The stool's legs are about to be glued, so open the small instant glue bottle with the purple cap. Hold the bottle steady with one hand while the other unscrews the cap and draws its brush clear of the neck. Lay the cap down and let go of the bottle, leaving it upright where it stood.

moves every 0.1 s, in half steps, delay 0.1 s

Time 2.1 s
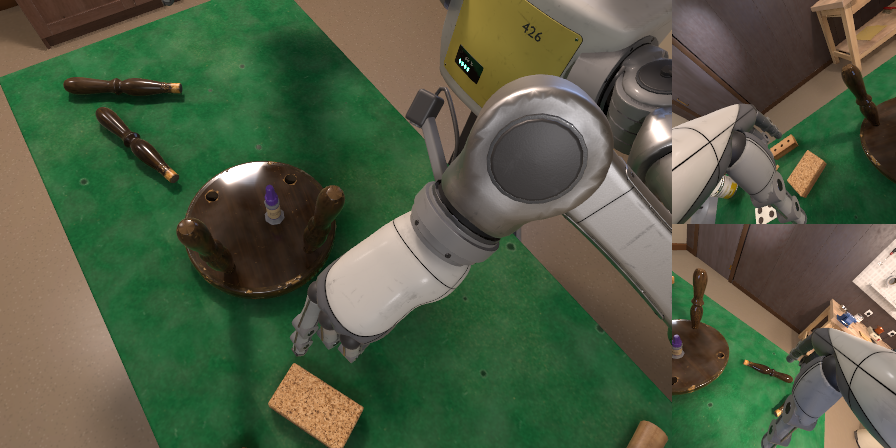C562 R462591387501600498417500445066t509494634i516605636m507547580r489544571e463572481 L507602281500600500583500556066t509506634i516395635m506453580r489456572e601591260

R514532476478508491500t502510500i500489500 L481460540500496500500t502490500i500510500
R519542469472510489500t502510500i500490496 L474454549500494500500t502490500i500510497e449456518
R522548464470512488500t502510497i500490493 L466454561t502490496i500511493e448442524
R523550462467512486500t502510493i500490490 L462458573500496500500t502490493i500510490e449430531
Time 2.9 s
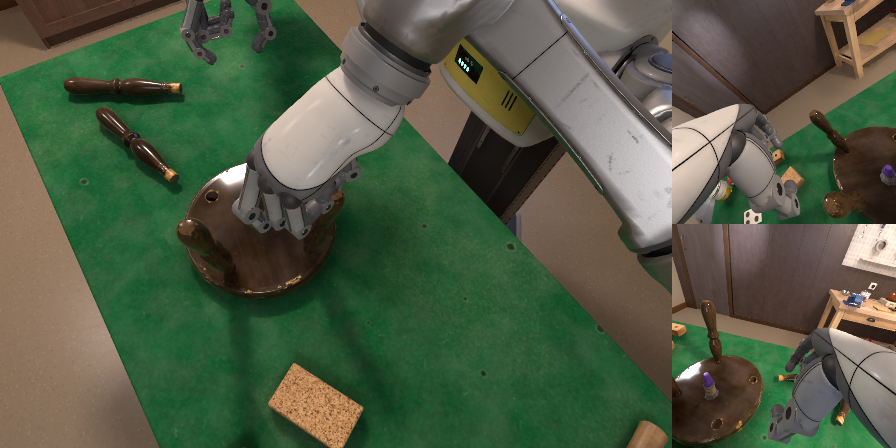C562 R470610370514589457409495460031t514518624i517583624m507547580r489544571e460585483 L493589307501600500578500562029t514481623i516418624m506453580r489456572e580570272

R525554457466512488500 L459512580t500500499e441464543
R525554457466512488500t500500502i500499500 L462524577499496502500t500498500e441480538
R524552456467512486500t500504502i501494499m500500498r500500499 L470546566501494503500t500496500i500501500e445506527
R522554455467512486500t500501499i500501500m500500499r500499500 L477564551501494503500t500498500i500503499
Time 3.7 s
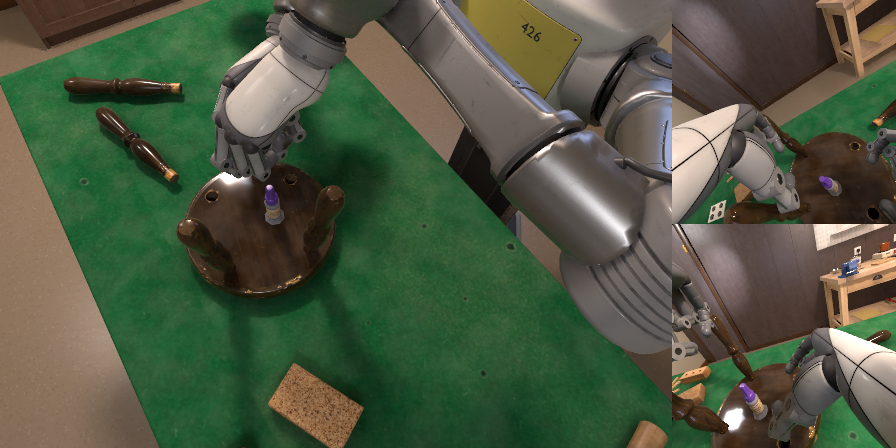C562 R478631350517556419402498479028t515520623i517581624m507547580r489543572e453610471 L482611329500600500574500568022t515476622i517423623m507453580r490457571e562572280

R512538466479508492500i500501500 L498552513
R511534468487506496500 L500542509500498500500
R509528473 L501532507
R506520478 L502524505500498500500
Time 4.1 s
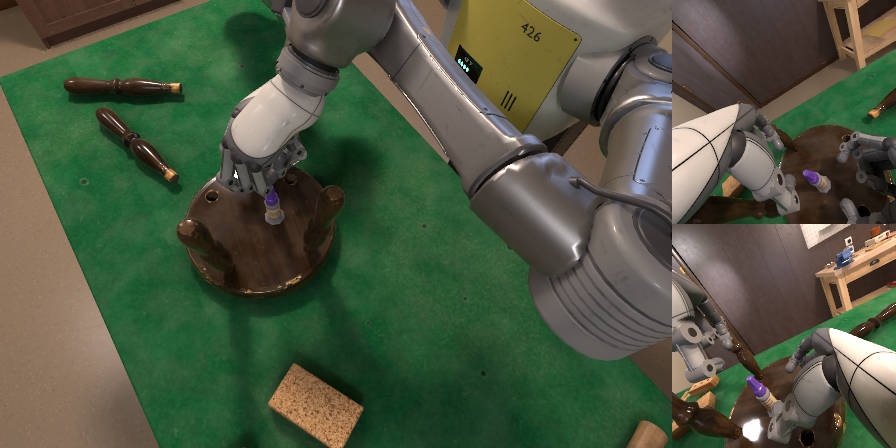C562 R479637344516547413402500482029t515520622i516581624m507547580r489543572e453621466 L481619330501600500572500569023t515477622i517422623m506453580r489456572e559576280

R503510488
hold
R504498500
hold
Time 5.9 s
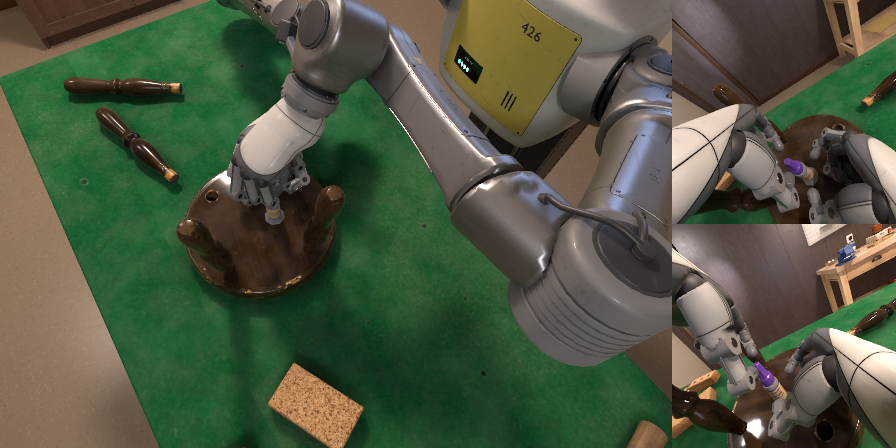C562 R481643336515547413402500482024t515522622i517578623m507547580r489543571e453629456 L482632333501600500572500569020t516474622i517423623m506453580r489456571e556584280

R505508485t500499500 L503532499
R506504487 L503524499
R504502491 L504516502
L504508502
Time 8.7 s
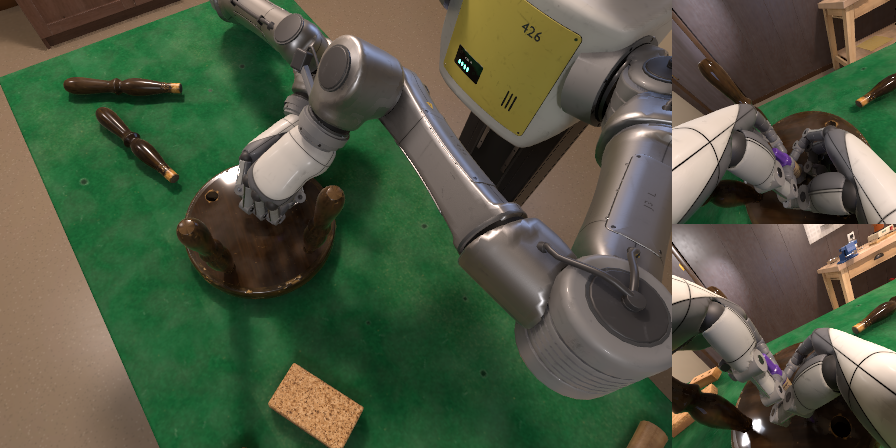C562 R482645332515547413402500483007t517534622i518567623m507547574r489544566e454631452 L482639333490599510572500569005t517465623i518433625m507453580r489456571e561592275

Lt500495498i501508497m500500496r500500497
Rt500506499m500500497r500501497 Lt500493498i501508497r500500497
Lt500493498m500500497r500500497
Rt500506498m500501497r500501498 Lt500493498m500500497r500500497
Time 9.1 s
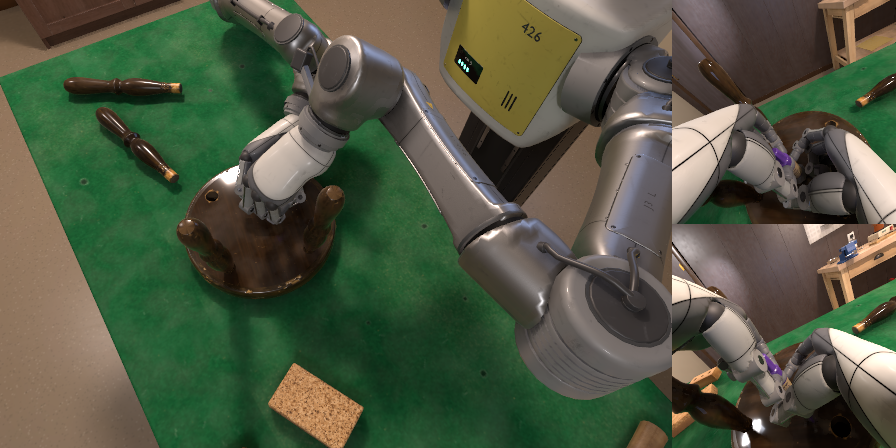C562 R482645332515547413402500483007t517534622i518567623m507547570r489545562e454631452 L482639333490599510572500569005t517465622i518435624m507453576r490456568e561592275

Lt500493498m500500497r500500497
Lt500493498m500500497r500500497
Lt500493498m500500497r500499497
hold
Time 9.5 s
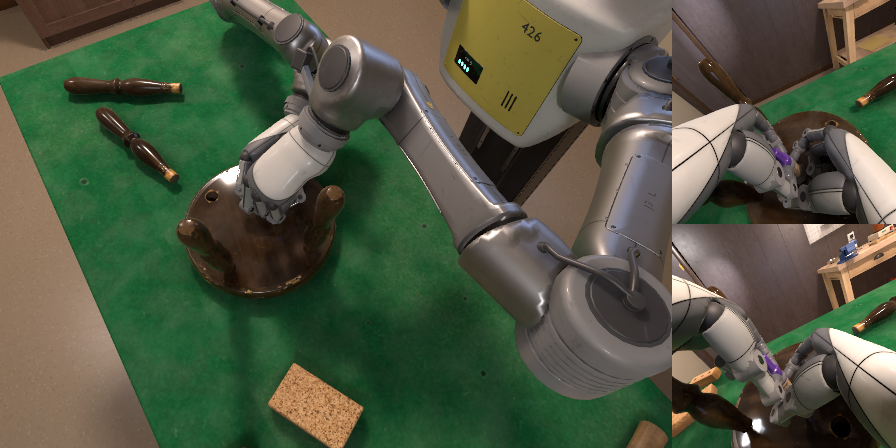C562 R482645332515547413402500483007t517534622i518567623m507548568r489546561e454631452 L482639333490599510572500569005t517465622i518435624m507453573r490456564e561592275

Lt500493498m500500497r500499497
Rt500506499i501495499r500501499
Rt501513496i502489496m500500501r500500501 Lt501486495i503514493m500499499r499499499
Rt502522491i504480490 Lt501485494i503515492m500499501r500499501
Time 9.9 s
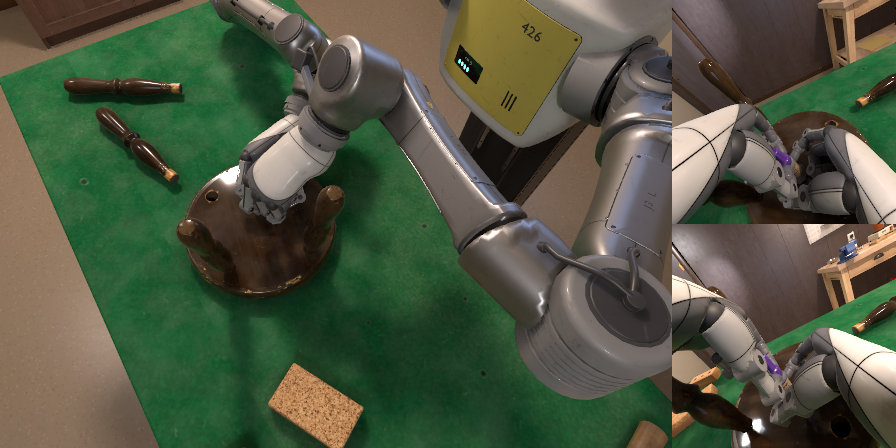C562 R482645332515547413402500483007t517534622i519567623m507548568r489546560e454631452 L482639333490599510572500569005t517465622i518435624m507453569r489455561e561592275

Rt503527488i505475486r500500501 Lt501484494i503517492r500500502
Rt503527488r500501499 L503500504t502483494m500500502
Rt503528487i502475485m500500499 Lt501482493i503517492
Rt503528488 Lt502482493i504518491
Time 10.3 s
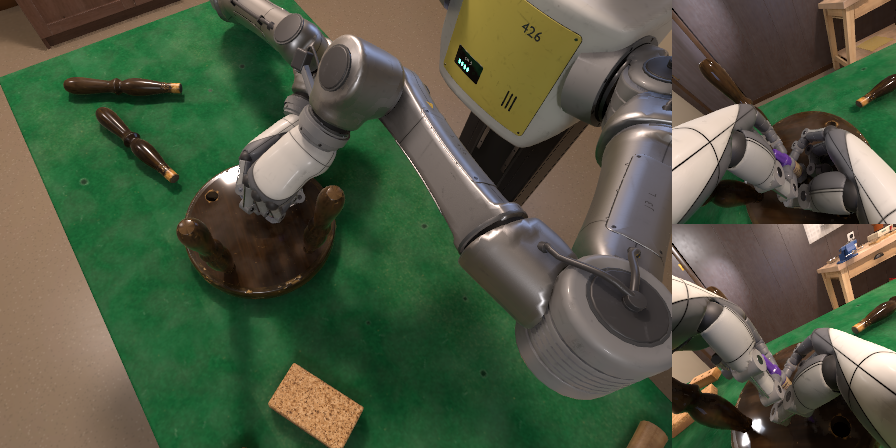C562 R482645332515547413402500483006t517535622i519566623m507548569r489546561e454631453 L482639333490599510572500569005t517465623i518435624m507452571r489455563e560592275

Rt503528487 Lt502481492i504519490
Rt503528487i504475486 Lt502481492i503520489
Rt503528487m500501500 Lt502480492i497520489m500500499
R503498499500500500500t503528488 Lt502479491i499521488
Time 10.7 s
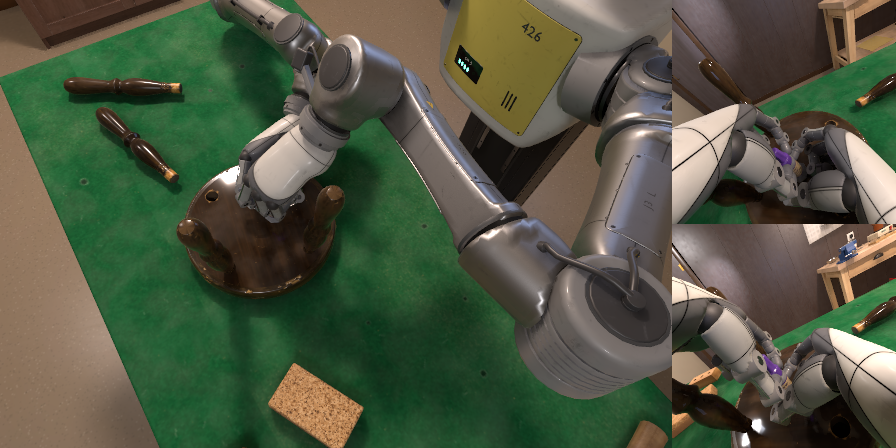C562 R482645332516547413402500482006t517535621i519566623m507548568r489547560e454631452 L482639333490599510572500569005t517465622i519434624m507452571r489455563e560592275

Rt503528488 Lt503478491
Rt503528487 Lt503478490i504523486r500499499
Rt503528487 L502500501t503477490m500500499
Rt503528487 Lt503476489i504524485
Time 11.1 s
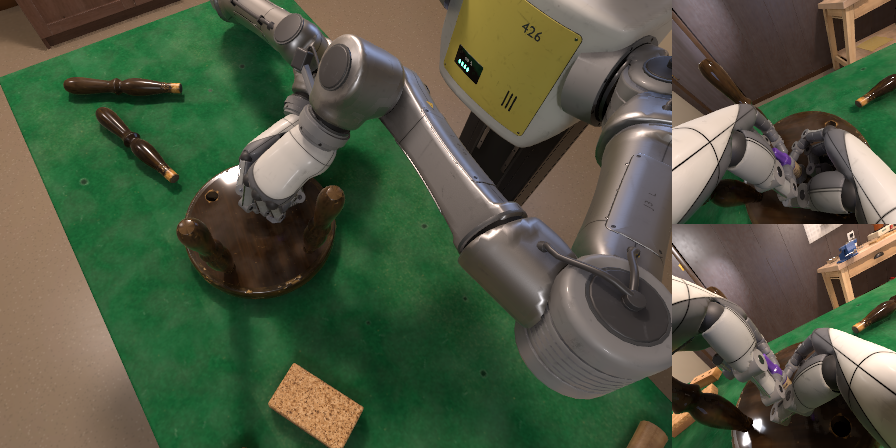C562 R482645332515547413402500483006t517535622i519566623m507549568r489547560e454631452 L482639333490599510572500569005t517465623i519435624m507452571r489455563e561592275

Rt504531485i506472483 L504500502500492500500t503475489
Rt504532485i506472482 L504500502500476500500t503475488i505525485
Rt504532484 L503500504500464500500t503474488i505526484e469490523
Rt504532484 L502500505501460498500t503473487e468470529
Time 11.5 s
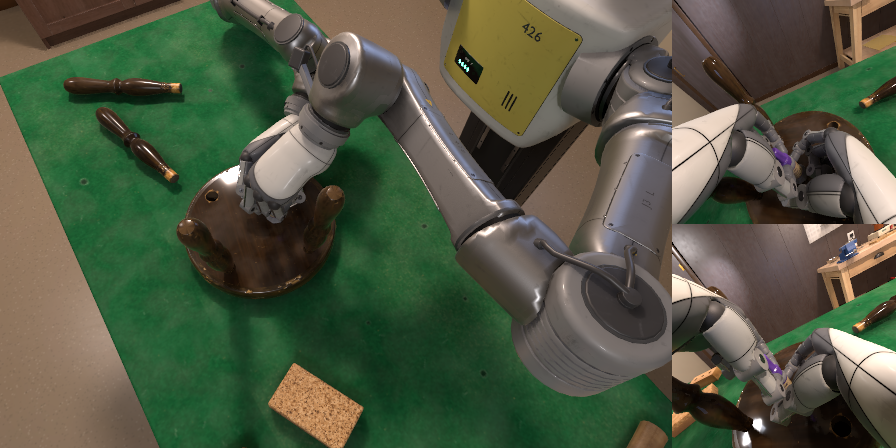C562 R482645332516547413402500483006t517535622i518566623m507549568r489547560e454631452 L482639333489599509567500574005t517464623i520435624m507452570r489454562e559592276

R502498501t504532484 L503500504501460498500t504473487i505527483e472446535
Rt504532485 L503500504500458500500t504472487e474434541
Rt504532485 L503500504500464500500t504471486i506528482r500500499e478444536
Rt504531485i506471481 Lt504471486m500499499
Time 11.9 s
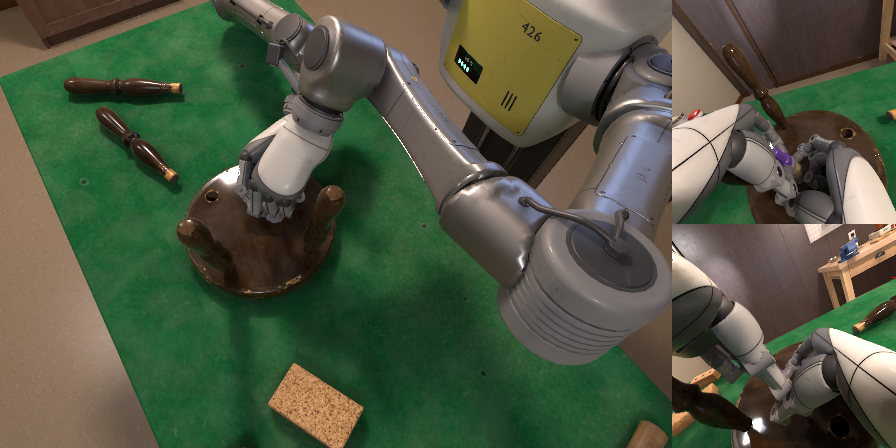C562 R482645333516547413402500482006t517536621i518566623m507549568r489547560e454631453 L482639333487599506541500591004t517464622i519435624m507452570r489454562e553579284

Rt504531485 L501500503498492499500t504470485i506529481
Rt504531485 Lt504470485i507529480
Rt504531485 Lt504469484i507530479
Rt504531485 Lt504469484m500500499
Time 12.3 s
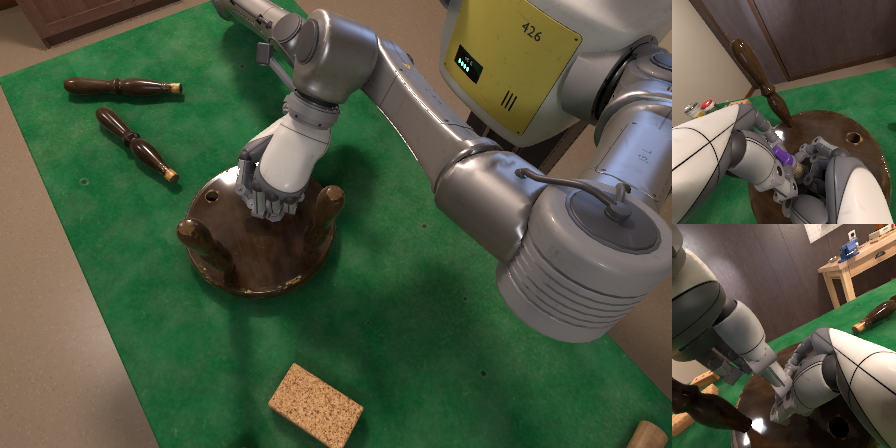C562 R482645333516546413402500482006t517536621i519566623m507549568r489547560e454631453 L482639333487599505537500593005t517464622i519435624m507451569r489454561e553578285

Rt504531485 Lt504468483i507531478r500500499
Rt504531485 Lt504468483
Rt504531485 Lt504469484
Rt504531486 Lt504469484
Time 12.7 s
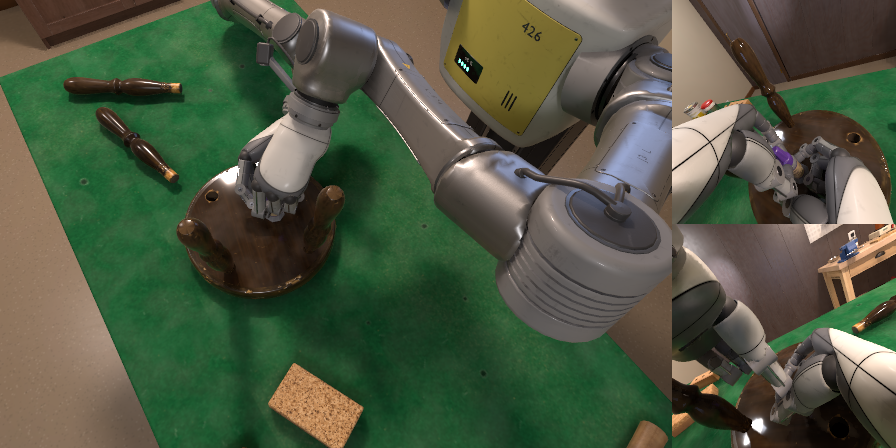C562 R482645333516546413402500482006t517536621i519566623m507549568r489547560e454631453 L482639333487599505537500593005t517464622i519435624m507451568r489454560e553578285

Rt504531486 Lt504469484r500499500
Rt504531485 Lt504469484
Rt504531485i506471481 Lt504469484
Rt504531485 Lt504469484
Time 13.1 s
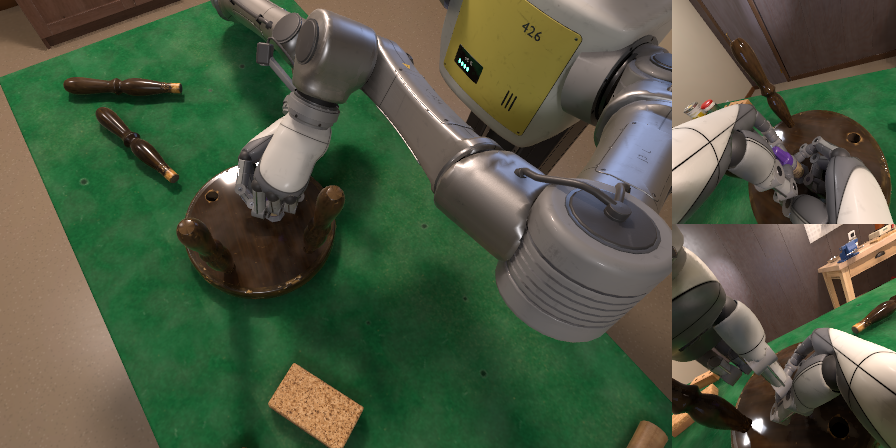C562 R482645333516546413402500482006t517536621i519566623m507549568r489547560e454631453 L482639333487599505537500593005t517464622i519435624m507451568r489453560e553578285

Rt504531486 Lt504469484
Rt504531485 Lt502478491i504522487
Rt504531485 Lt501495499i501506498
Rt504531485 Lt500501500i499500500
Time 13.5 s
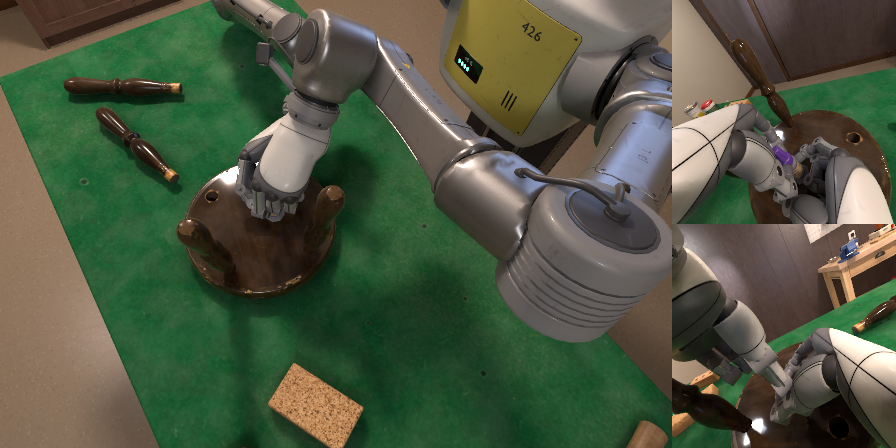C562 R482645333516546413402500482006t517536621i518566623m507549568r489547560e454631453 L482639333487599505537500593005t517464622i519435625m507451568r489453560e553578285

R504498497t504531485 Li499499500
Rt504531485 Lt500502500i500499500
Rt504531485 Li500499499
Rt504531485 Lt499506500i500497499
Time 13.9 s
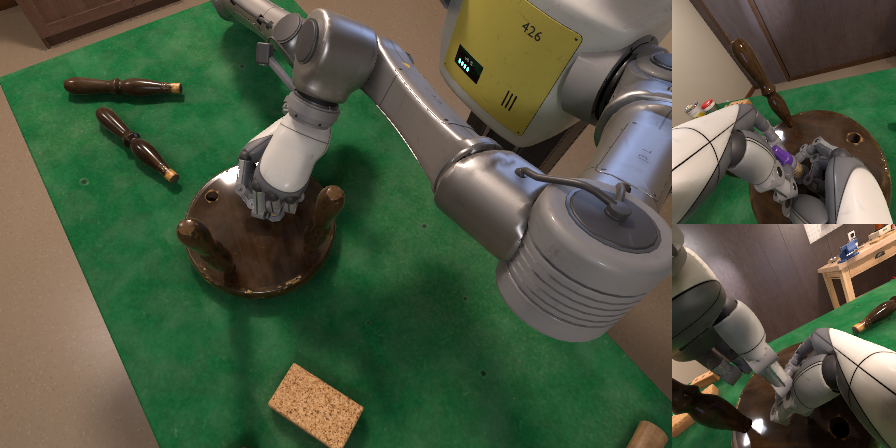C562 R482645333516546413402500482006t517536621i518566623m507549568r489547560e454631453 L482639333487599505536500593006t517464622i518432625m507451568r489453560e553578285

Rt504531485 Lt498510500i499493499m500501504r500502504
Rt504531485 Lt498513500m500501506r500503507
Rt504531485 Lt498513500m500500506r500503507
Rt504531485 Lt498513501i500499500m500500507r500501506
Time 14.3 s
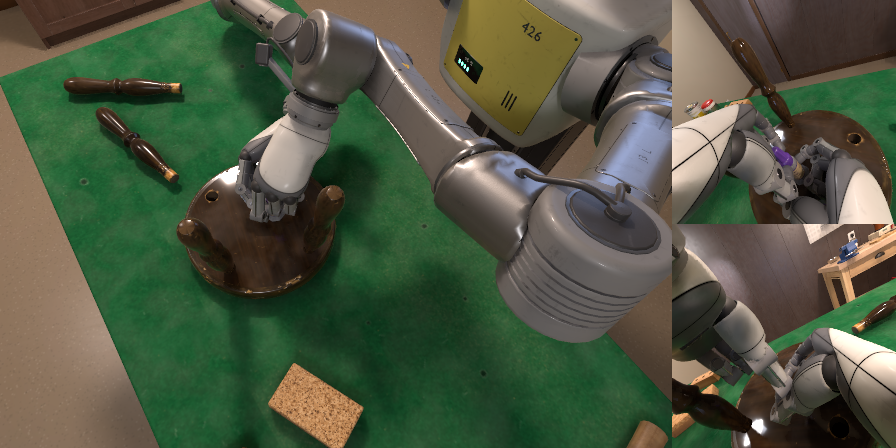C562 R482645333516546413402500482006t517536622i518566623m507549568r489547560e454631454 L482639333488599505536500593012t517467621i518426624m507452573r489456566e553578285

Rt504531485 L502500505t498513501i500501500m500500506r500500504
Rt504531485 L502500505500504500500t498514501m500501504
Rt504531485 L502500505498514499500t498514501
Rt504531485 L502498505495526497500t498514501m500500501r500500501
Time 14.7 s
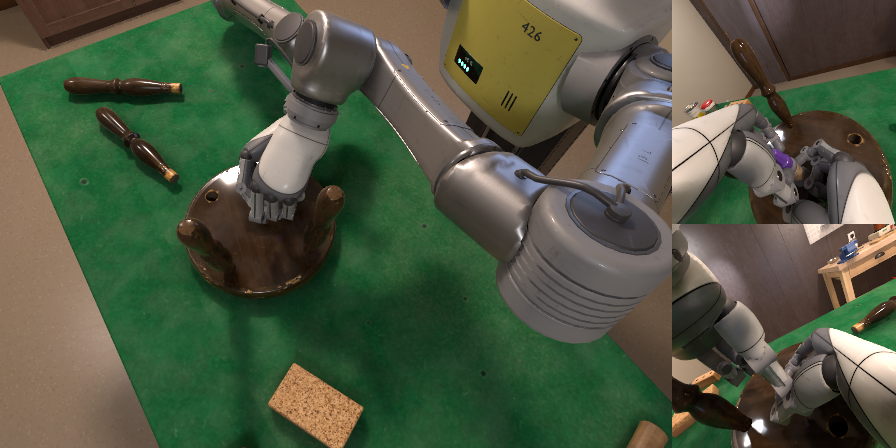C562 R482645333516546413402500482006t517536622i518566623m507549568r489547560e454631454 L482639333488599506538499592014t516470621i518426624m507453579r489456571e553578284

Rt504531485 L504498506495532496500t498514501
Rt504531485 L505500504495532496500
Rt504531485 L504500502495532496500e517498488
Rt504531485 L502498501495534496500t499504501
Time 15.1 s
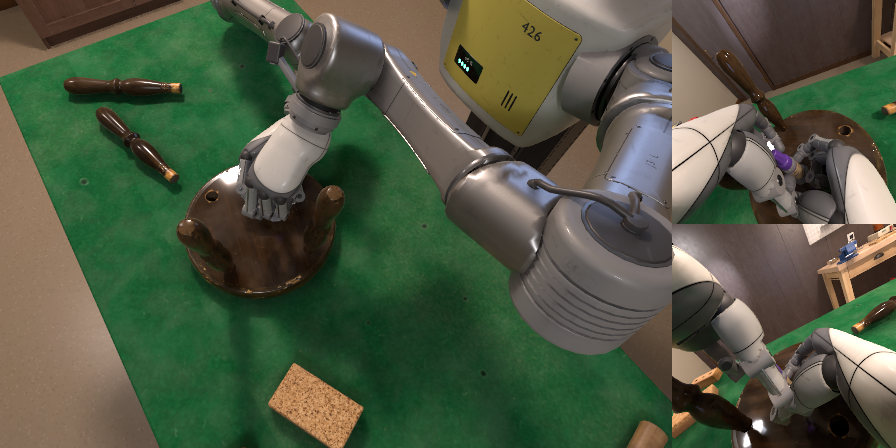C562 R482645332515546413402500483006t517536622i518566623m507549568r489547560e454631453 L482639333492600505557500582025t515481622i518426624m507453580r489456571e556578282

Rt504531485 L501496503495534497500t500500501m499501500
Rt504531485 L502496501495532497500t500498501
Rt504531485 L502498501495532496500t501496501
Rt504531485 L500496500495532496500t501495500
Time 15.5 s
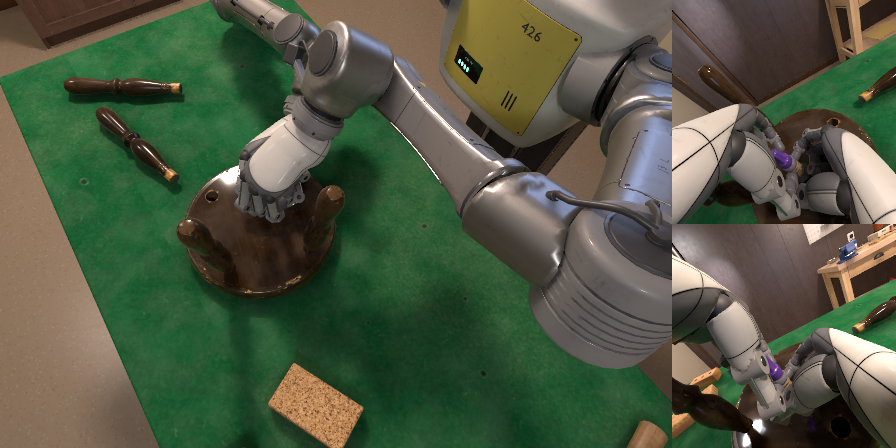C562 R482645332515547413402500483006t517536622i518566623m507549568r489547560e454631453 L482638333496600502575501566025t514481623i518426624m506453581r489456571e560578279

Rt504531485 L500496500495532496500t501493499
Rt504531485 L502494501497528496500t501494499
Rt504531485 L502496501498516499500m501499500
Rt504531485 L502496501500506500500
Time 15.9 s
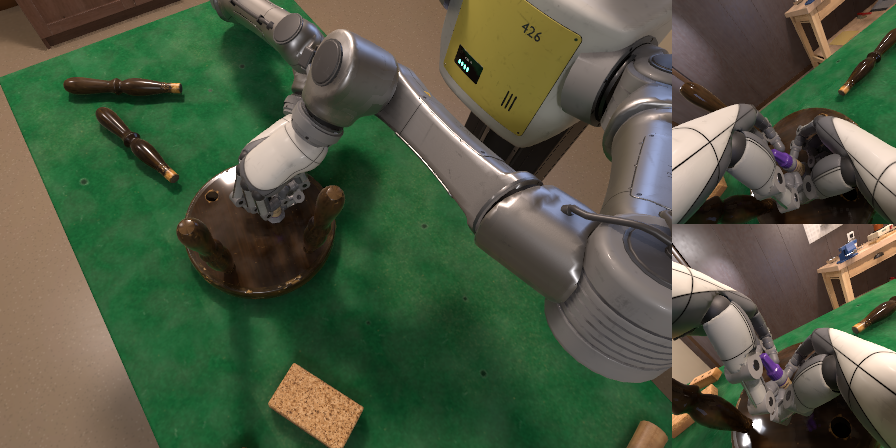C562 R482645332515547413402500483006t517536622i518566623m507549568r489547560e454631453 L482638333500600500587500549017t516474622i518426624m506454580r489456571e563579277

Rt504531485
Rt504531485
Rt504531485 L502500501t500498500i500503500
Rt504531485 L501500503t501495500i501505500
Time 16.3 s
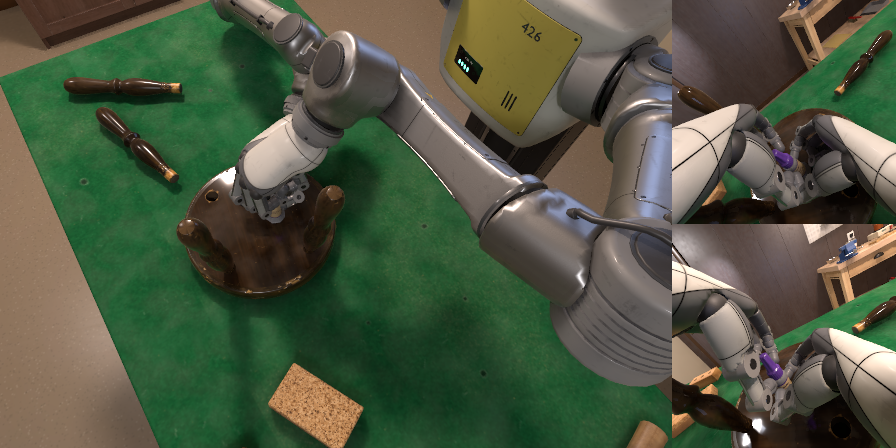C562 R482645332515547413402500483005t517536622i518566623m507549568r489547560e454631453 L482638333500600500588500548017t516473622i518426624m507453581r489456571e563579277

Rt504531485 L502500505t501495500i501505500
Rt504531485 Lt501495500i501505500
Rt504531485 Lt501495500i500505500
Rt504531485 Lt501495500i500503500
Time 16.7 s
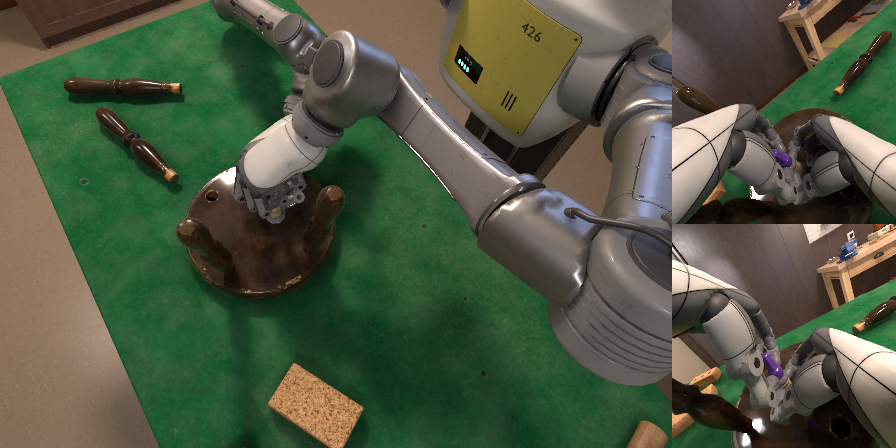C562 R482645332515547413402500483005t517536622i518566623m507549568r489547560e454631453 L482638334500600500588500548008t517467622i519432624m507453580r489456571e563579277

Rt504531485 Lt501495500i500500499
Rt504531485 Lt500499499i500503498
Rt504531485 Lt500497498i501507497m500500498r500500498
Rt504531485 Lt500494498i501509497m500500496r500500497
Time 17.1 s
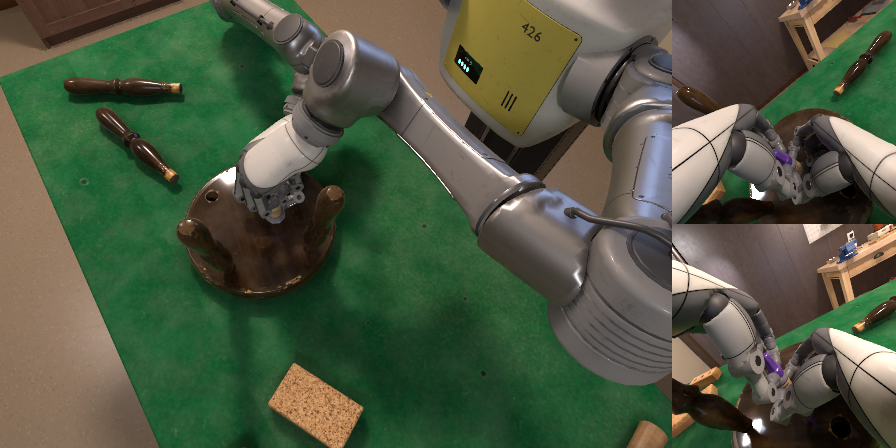C562 R482645332515547413402500483006t517536622i518566623m507549568r489547560e454631453 L482638334500600500588500548005t517464622i518433624m507453580r489456571e563579277

Rt504532485 Lt500493498r500500497
Rt504532485 Lt501491497i502510496m500500496r500500497
Rt504532484 Lt501483494i503516492r500500497
Rt504532484 Lt502477490i504522488m500500497r500500497
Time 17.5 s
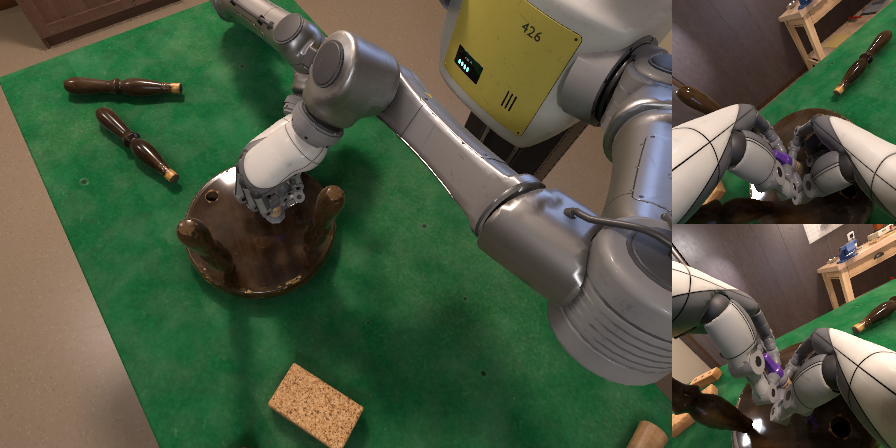C562 R482645332515547413402500483006t517536622i518566623m507549568r489547560e454631453 L482638333500600500588500548004t517464622i519435623m507452576r489456567e563579277

Rt504532484i506472482 Lt502477490m500500497r500500497
Rt504532484 Lt502477490i504523487m500500497r500499497
Rt504532484 Lt503474488i504526484m500500497r500499497
Rt504532484 Lt503471486i504528482m500500497r500499497
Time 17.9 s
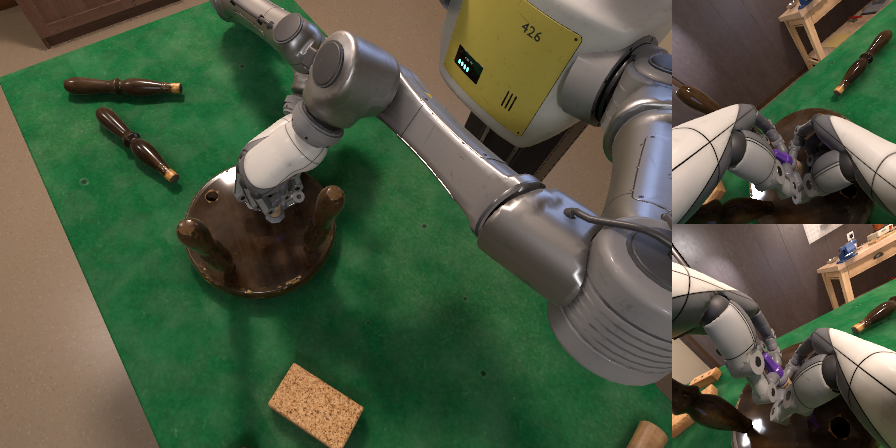C562 R482645332515547413401500483006t517536622i519566623m507549568r489547560e454631453 L482638333500600500587500548003t518463622i520435623m507452572r489455563e563579277

Rt504532484 Lt504469484i506530480m500500497r500499498
Rt504532484 Lt504469484m500499498
Rt504532484 L502498501500494500500t504469484m500499498r500499499
Rt504532484 L502498501500478500500t504469485
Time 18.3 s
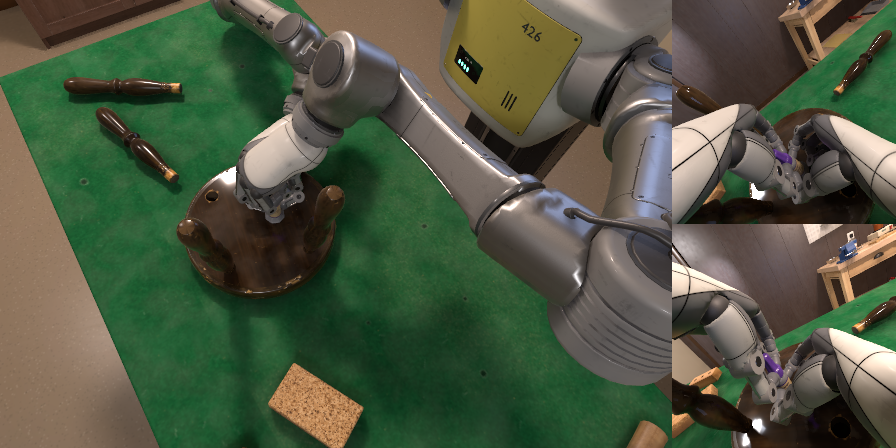C562 R482645332515547413402500483006t517536622i519566623m507549568r489547560e454631453 L482638333500600500587500549003t518463621i519435623m507452568r489454561e562579277

Rt504532484 L501498503500464500500t504469485e471488524
Rt504532484 L501496503500458500500t504469485
Rt504532484 L501496503498462499500t504469484
Rt504532485 L502496501498476499500t504469484
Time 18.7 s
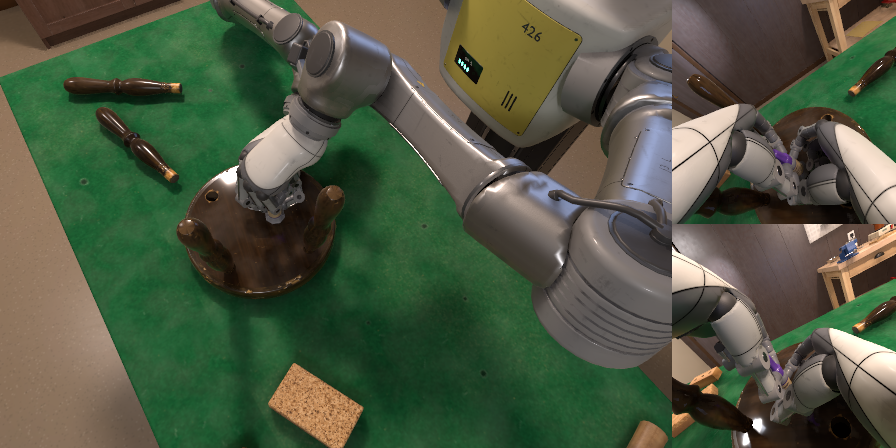C562 R482645332516547413402500482006t517536622i519566623m507549568r489547560e454630453 L482638333500600501573500568003t517463622i519436623m507451567r489454560e557577282

Rt504532485 L502496501t504469484i506529481
Rt504532485 Lt504469484
Rt504532485 Lt504469484
Rt504532485 L502498501500494500500t504469484
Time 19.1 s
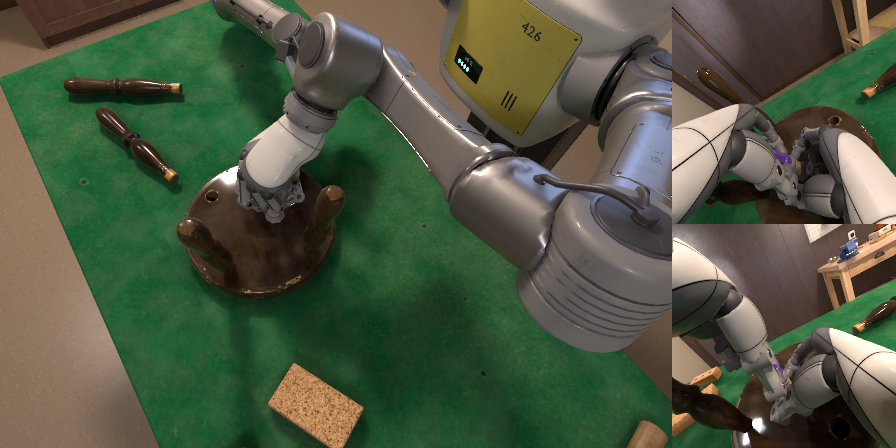C562 R482645332516547413402500482006t517536622i519566623m507549568r489547560e454630453 L482638333500600500569500573003t518463622i519436623m507451567r489454560e556576283

Rt504532485 L502498501500478500500t504469484
Rt504532485 L502498501500462500500t504469484
Rt504532485 L501496503500456500500t504469484e468488533
Rt504531485 L503496504500460500500t504469484e474476536
